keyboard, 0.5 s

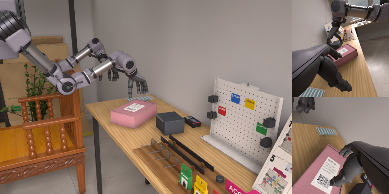R -58 439 1400, -1 100 -1, 51 2 86, 82, tips 15 -2 125, 25 95 125, 5 96 125, -15 95 122, -37 91 108. L -245 398 1570, -6 94 -33, -76 17 62, 90, tips 15 6 124, 25 -96 127, 5 -100 125, -16 -100 122, -39 -98 105. Base. Camera 588, 0 31 95, 100 0 0

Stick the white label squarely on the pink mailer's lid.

esc
